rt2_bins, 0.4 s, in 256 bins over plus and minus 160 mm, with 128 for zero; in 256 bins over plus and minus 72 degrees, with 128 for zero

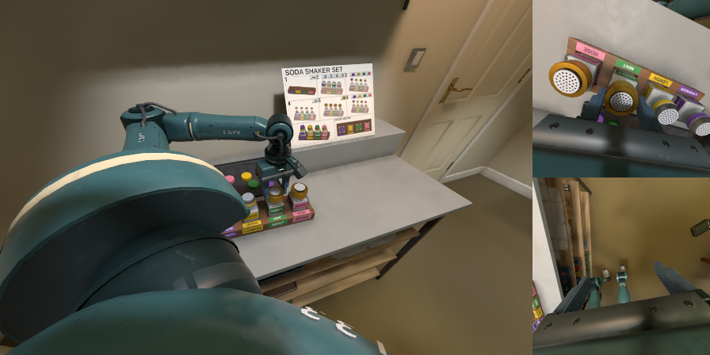R 516 -220 280, 0 0 -100, 0 -100 0, 110. L 336 371 117, -2 1 -100, -98 21 2, 52. Base. Head 54 40. Camera 80 68 509, 45 62 -64, 81 -59 0

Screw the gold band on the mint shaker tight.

0 128 128 128 128 128 128 0 128 127 128 126 128 42 157 128 128 128 128 128
